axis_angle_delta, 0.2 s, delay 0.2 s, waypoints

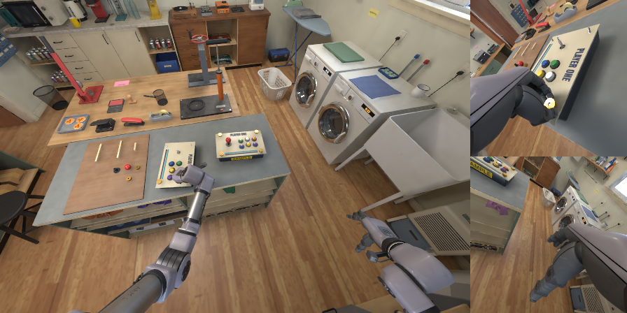R 399 -420 194, 0 0 -100, 100 0 0, 96, tips 15 -12 123, 26 105 124, 5 106 125, -16 106 122, -40 102 103. L 524 337 74, 0 0 -100, -35 -94 0, 18, tips 16 -31 124, 22 -64 125, 5 -64 124, -12 -43 56, -28 -40 51. Base. Head 11 57. Camera 228 14 855, 53 11 -84, 20 -98 0

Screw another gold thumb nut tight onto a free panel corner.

right position: -0.1 0.0 0.0; rotation: -0.25 -0.89 -0.38 0.1
left position: -0.1 0.0 -0.1; rotation: 0.00 0.00 -1.00 51.8; gripper: 0.3; thumb: 0.2 -2.6 -1.0; index: -0.1 1.3 -0.4; middle: 0.0 1.2 -0.5; ring: 0.0 0.1 0.0; little: 0.0 0.1 0.1
base: 0.0 0.0 0.0
head: -0.1 0.0
